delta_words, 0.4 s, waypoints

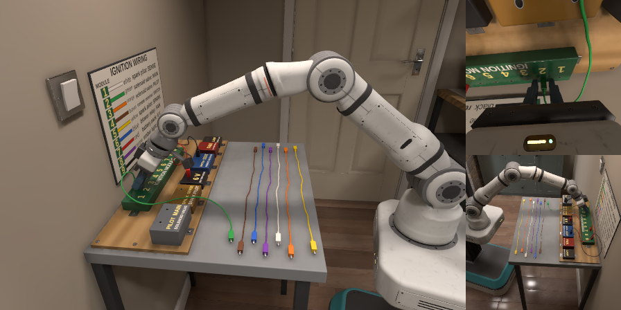R -279 437 703, -56 82 7, -13 0 -99, 22. Base. Camera 1350, -2 46 89, 100 4 0

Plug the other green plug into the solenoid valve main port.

R right 69 up 91 near 16 tipnear 17 cw 15 tipright 15 B500500500
